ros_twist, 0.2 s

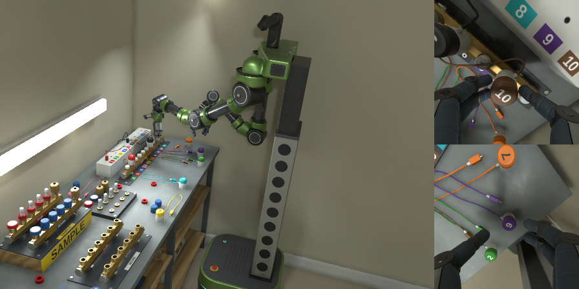R 402 -199 142, 0 0 -100, -64 -77 0, 50, tips 0 -34 145, 12 33 147, -12 33 147. L 663 -168 97, -3 4 -100, 58 -82 -5, 38, tips 0 26 144, 12 -29 146, -12 -29 146. Base. Camera -161 2007 1119, 18 -89 -41, -96 -24 10

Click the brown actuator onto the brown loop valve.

right_twist: {linear: {x: 0.000, y: 0.000, z: 0.000}, angular: {x: 0.00, y: 0.00, z: 0.00}}
right_gripper: {position: 0.050}
right_thumb: {thumb_x: 0.000, thumb_y: 0.000, thumb_z: 0.000}
right_index: {index_x: 0.000, index_y: 0.000, index_z: 0.000}
right_middle: {middle_x: 0.000, middle_y: 0.000, middle_z: 0.000}
left_twist: {linear: {x: 0.000, y: 0.000, z: 0.000}, angular: {x: 0.00, y: 0.00, z: 0.00}}
left_gripper: {position: 0.046}
left_thumb: {thumb_x: 0.000, thumb_y: 0.009, thumb_z: 0.003}
left_index: {index_x: 0.000, index_y: 0.000, index_z: 0.000}
left_middle: {middle_x: 0.000, middle_y: 0.000, middle_z: 0.000}
cmd_vel: {linear: {x: 0.000, y: 0.000}, angular: {z: 0.00}}
